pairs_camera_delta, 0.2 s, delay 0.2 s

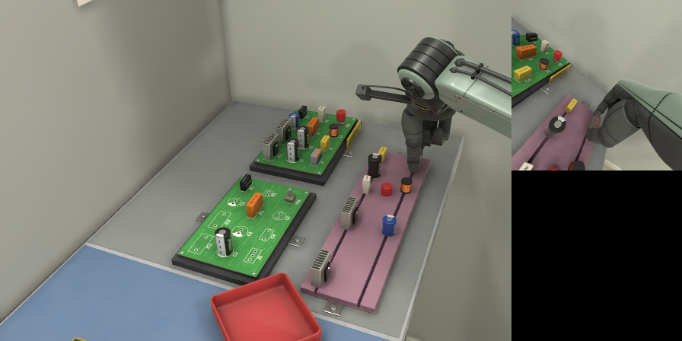R 299 -27 1016, 7 83 56, 42 -53 74, 13, tips 19 33 149, 20 79 151, 8 52 89, -14 48 79. Base. Camera 603, -7 -83 -56

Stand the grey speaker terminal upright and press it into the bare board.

position x=+0 y=-3 z=-2 grip=-13 thumb thumb_x=+1 thumb_y=+13 thumb_z=-4 index index_x=+2 index_y=-13 index_z=-4 middle middle_x=+0 middle_y=+0 middle_z=-5 ring ring_x=+0 ring_y=+0 ring_z=-4 | base forward=+0 left=+0 turn_left=+0.0
